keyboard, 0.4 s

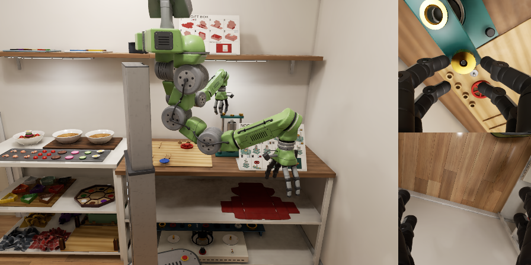R 325 508 959, 0 100 0, -32 0 95, 126, tips 18 -74 147, 18 74 147, -18 74 147, -18 -74 147. L 159 444 1877, 1 100 2, -55 2 -84, 36, tips 19 26 146, 18 -26 147, -18 -26 147, -18 26 146. Base. Camera 1522, 0 30 95, 100 -1 0

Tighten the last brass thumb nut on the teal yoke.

L> a2 f3 s5 q20 l1 x1
